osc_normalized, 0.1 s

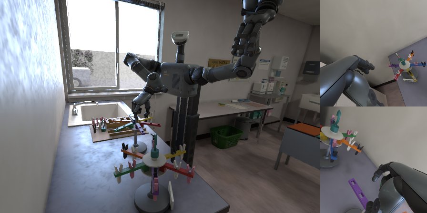R 547 184 238, 6 1 -100, 99 11 6, 32, tips 17 14 110, 27 82 117, 6 44 75, -13 40 66. L 441 606 580, 0 0 -100, -100 0 0, 96, tips 17 13 122, 29 -106 123, 6 -107 125, -18 -107 121. Base. Camera 1023 818 535, -67 -69 -28, -73 68 6

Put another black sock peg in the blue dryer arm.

[-0.035, -0.020, 0.047, -0.005, 0.004, 0.185, 0.55, 0.000, 0.000, 0.000, -0.001, -0.019, 0.001, 0.000, 0.000, 0.000, 0.000, 0.000, 0.000, 0.000, 0.000, 0.000, 0.000, 0.000, 0.000, -1.00, 0.000, 0.000, 0.000, 0.000, 0.000, 0.000, 0.000, 0.000, 0.000, 0.000, 0.000, 0.000, 0.000, 0.000, 0.000]
